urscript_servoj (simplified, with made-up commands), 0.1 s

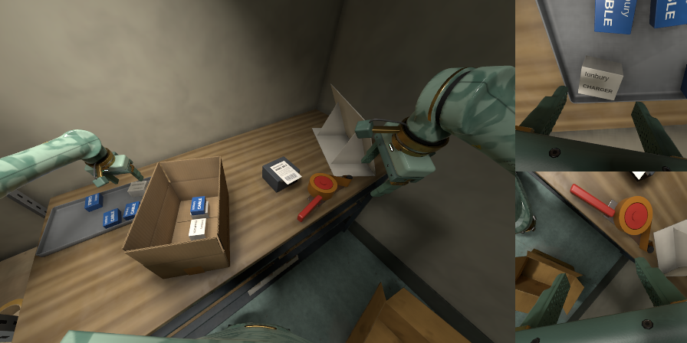R joints 73 55 -51 125 129 -138 24, 425 -254 282, 27 -1 -96, 96 0 27, 80. L joints 72 63 -78 70 99 -75 -139, 539 518 98, 26 5 -97, -21 98 0, 78. Torso joints 399. Base. Head 3 45. Camera 127 4 578, 71 4 -71, 5 -100 0
right: servoj([1.2809, 0.9534, -0.8979, 2.1870, 2.2583, -2.4041, 0.4225])
right: rq_move(69)
left: servoj([1.2509, 1.1046, -1.3665, 1.2173, 1.7365, -1.3177, -2.4221])
left: rq_move(73)
set_torso([0.399])
set_base([0.000, 0.000, 0.0000])
set_head([0.0534, 0.7858])

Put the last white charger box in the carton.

left: servoj([1.1920, 1.0374, -1.3638, 1.1107, 1.7034, -1.2310, -2.4830])
set_base([0.000, 0.000, -0.0005])
